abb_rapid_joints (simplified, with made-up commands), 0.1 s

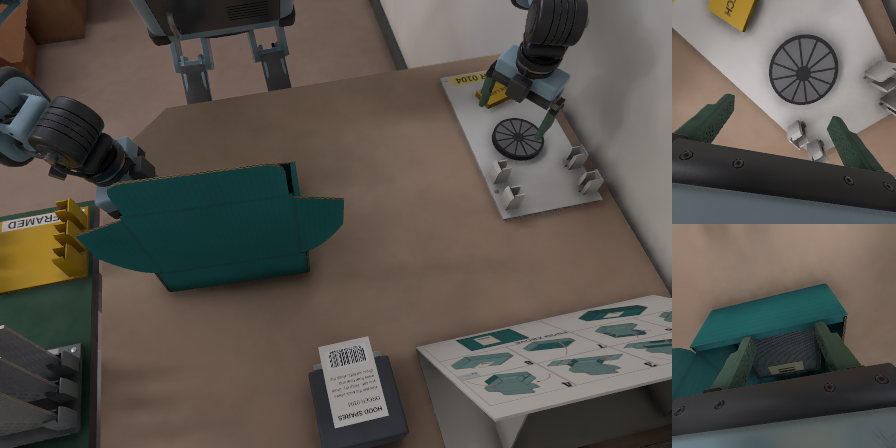R joints 114 43 -83 102 93 -79 -28, 526 -155 95, 2 27 -96, -100 7 0, 70. L joints 144 76 -118 97 95 -84 -36, 472 496 97, 0 0 -100, 82 57 0, 110. Torso joints 358. Base. Camera 1015 36 799, -48 11 -87, 23 97 0
T_ROB_R: MoveAbsJ [113.9,42.8,-83.4,101.6,92.8,-79.0,-28.0], v10, fine, tool0;
T_ROB_R: g_MoveTo 70.0;
T_ROB_L: MoveAbsJ [143.7,76.1,-118.4,96.8,95.0,-83.8,-36.3], v10, fine, tool0;
T_ROB_L: g_MoveTo 110.0;
Set_torso [357.5];
Set_base [0.0,0.0,0.0];

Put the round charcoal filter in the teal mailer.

T_ROB_R: MoveAbsJ [113.3,42.9,-83.9,101.8,91.8,-78.3,-28.0], v50, fine, tool0;
T_ROB_R: g_MoveTo 70.1;
T_ROB_L: MoveAbsJ [142.4,79.5,-117.2,91.9,93.6,-84.8,-46.8], v300, fine, tool0;
Set_base [-0.1,0.0,0.0];
